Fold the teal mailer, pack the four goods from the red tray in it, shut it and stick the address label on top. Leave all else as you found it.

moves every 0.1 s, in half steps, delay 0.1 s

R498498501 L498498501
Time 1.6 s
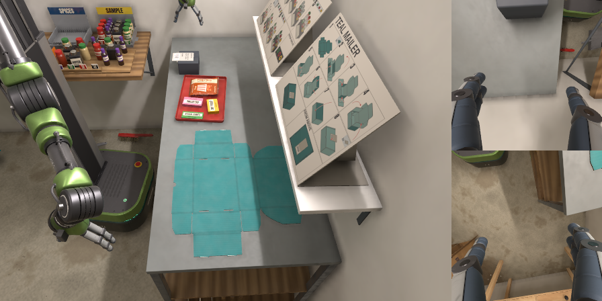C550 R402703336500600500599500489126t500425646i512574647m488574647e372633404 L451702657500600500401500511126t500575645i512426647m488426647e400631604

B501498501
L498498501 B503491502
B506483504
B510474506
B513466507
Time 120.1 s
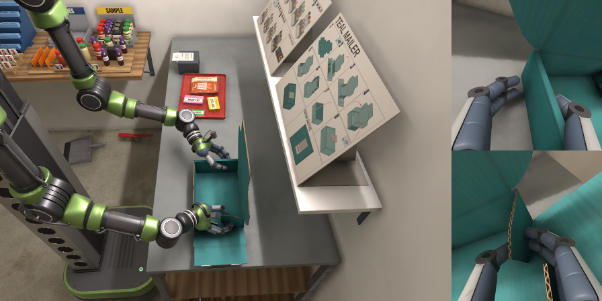C550 R506740369581558510492527404000t500492644i512506645m488508645e383675353 L502735431579555472481478404028t500525645i512481647m488480647e384675463

L498506501504500498500t500499500i500505500
L499502494509498504500t500499500i500505500m500506500
L499500489517494511500t500499500i500505500m500506500
L501502484519492515500t500499500i500505500m500506500
L503506483514490518500t500501500i500505500m500506500
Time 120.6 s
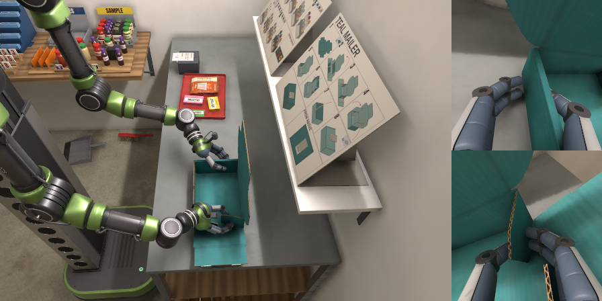C550 R506740369581558510493527404000t500492644i512506645m488508645e382675353 L502736430575562477485482403022t500525645i512486647m488486647e382675463

L502508486508492516500t500501500i500505500m500506500
L502510490504494516500i500505500m500506500
L502508495i500503500m500501500
L500506496501500506500t500493498i500505498m500506497
L500506496t500483494i500512494m500513493
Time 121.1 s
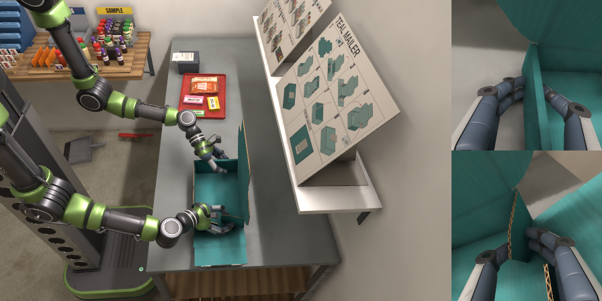C550 R506740369581558510493527404000t500492644i512506645m488508645e382675353 L502737428569571484492486401019t500526646i512490647m488490648e383675462

Lt500475489i500518490m500520489
Lt500478490i500519490m500521489
Li500520490m500521490
hold
R499500498500500500500
Li500519491
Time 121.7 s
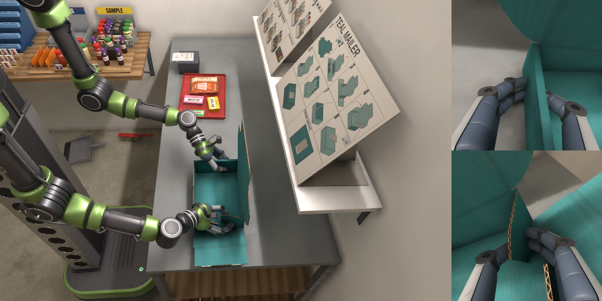C550 R506740369581558510493527404000t500492644i512506645m488508645e382675353 L503737429568571485492487401005t500515642i512493645m488493646e384675462

hold
hold
hold
hold
R498498501500500500500
hold
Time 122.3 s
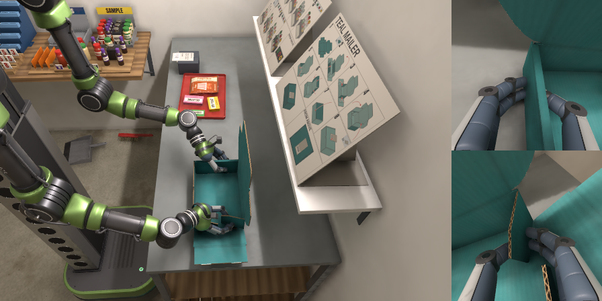C550 R506739368581558510492526404000t500492644i512506645m488508645e381675353 L503737428568571485492487401005t500515642i512494645m488494646e384675462

hold
R498500501
Rt500524485i500481490m500481490
Rt500511495i500492497m500492497
Rt500499500i500501500m500501500 L498504496
R497504504504498500500t500498500i500502500m500502500 L497506495
R496506505506496499500t500497500i500503500m500503500
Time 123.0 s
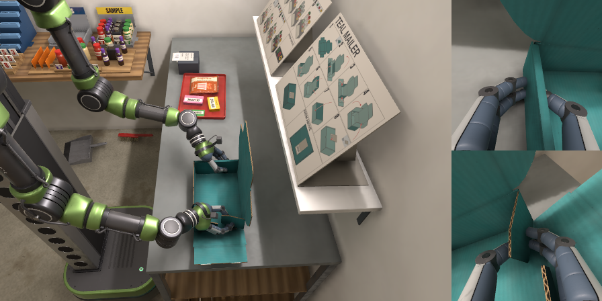C550 R506739368581558509492526404000t500491644i512507645m488509646e381675353 L503737428568571485492487401005t500516642i512494645m488494646e384675462

R494480501t500497500i500504500m500504500
R492440497
R491404496t500498500 L496506497
R490390494m500500499
R489390483500498500500m500499500
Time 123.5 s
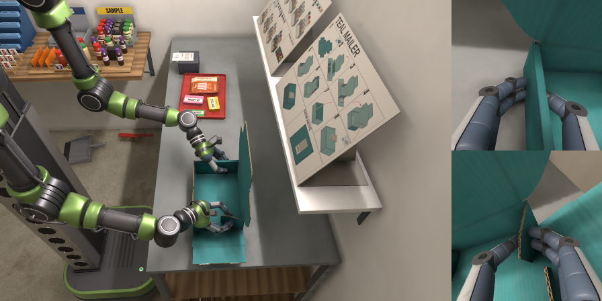C550 R505731368581558512494529404008t500487645i512512646m488514646e378675353 L503737428569571485492487401005t500516642i512494645m488494646e384675462

R488394463501496502500
R489416427503488505500t500499500i500501500m500500501
R489442391506482508500t500498501i500503501m500501501
R490464366507478510500m500502501
R490472357507476510500t500498501i500503501m500502500
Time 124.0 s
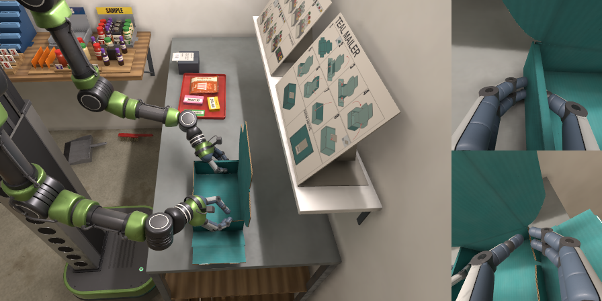C550 R502711358578560518499530405010t500486645i512512646m488513646e376675355 L503737428569571484491487401005t500516642i512495645m488495646e384675462

R489476355506474512500t500498500
R491480354506472512500
R500508372508466516500
R511544398510460520500
R521574431511460521500
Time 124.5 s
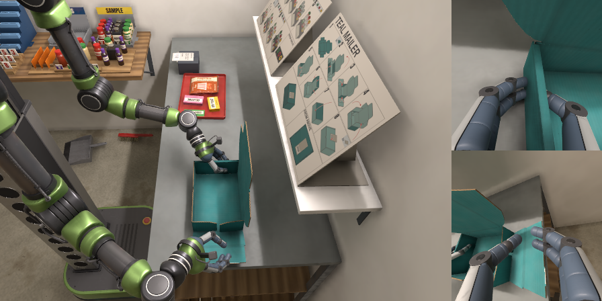C550 R500707327567564537515536408014t500484645i512515646m488515646e396674342 L503737428569571484492487401005t500516642i512495645m488494646e384675462

R526592458508466520500
R521592485506472517500
R512584505505478511500
R502566517504482507500
R497538517
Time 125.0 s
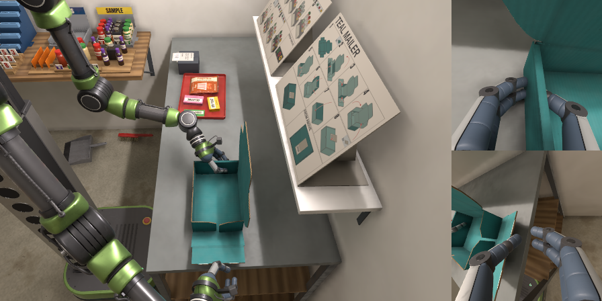C550 R505725318547568556533546417015t500483645i512515647m488515646e422660321 L503737427569571484491487401005t500516642i512495645m488494646e384675462

hold
R497504504
R498500501500500500500
hold
hold
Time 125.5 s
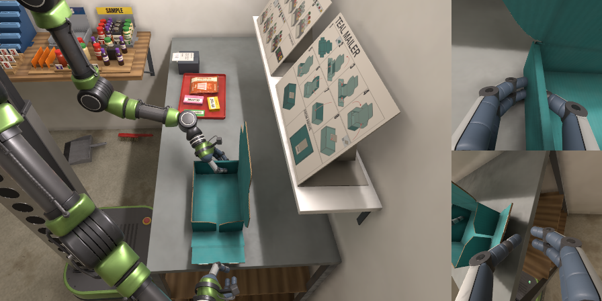C550 R504730320543568559536547419015t500483645i512515647m488515646e428656318 L503737427569571484491487401005t500516642i512495645m488494646e384675462

hold
hold
hold
R496496502
hold
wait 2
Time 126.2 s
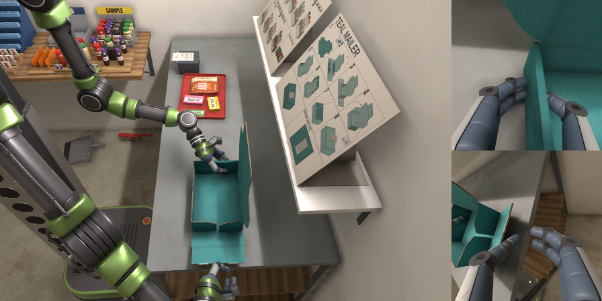C550 R504730320543568559536547419015t500483645i512515647m488515646e428656318 L503737427569571484491487401005t500516642i512495645m488495646e384675462

R492508488501500502500t500497500i500503500m500503500
R487516480502502504500t500489500i500512500m500511500
R488512490t500488500i500513500m500512500
R491500513i500510500
R496480536497502499500
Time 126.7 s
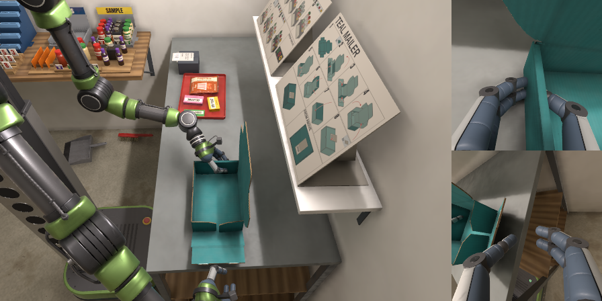C550 R503732318542568559534549420034t500474645i512525647m488524646e430653315 L503737427569571484491487401004t500516642i512495645m488495646e384675462

R497460547493504499500
R498448553491504500500
R498444553491506500500
R499442564490506498500
R499438595487510497500
